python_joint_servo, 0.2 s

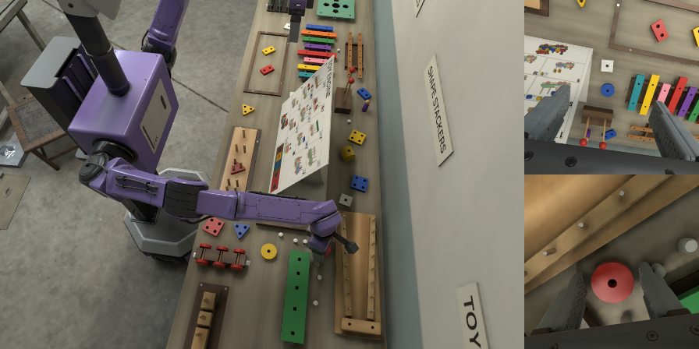R joints 114 17 29 47 -20 -76 -127, 702 -301 16, 18 -7 -98, -36 -93 0, 63. L joints 159 14 6 65 24 -117 39, 530 320 303, 0 0 -100, 0 100 0, 94. Torso joints 585. Base. Camera 551 -605 950, -6 49 -87, 99 14 1
right.servo_j([1.985, 0.300, 0.511, 0.819, -0.344, -1.321, -2.223])
right.gripper.move(0.063)
left.servo_j([2.773, 0.237, 0.110, 1.126, 0.422, -2.039, 0.679])
left.gripper.move(0.094)
torso.move(0.585)
base.move(0.000, 0.000, 0.000)

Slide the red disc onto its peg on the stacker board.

right.gripper.move(0.038)
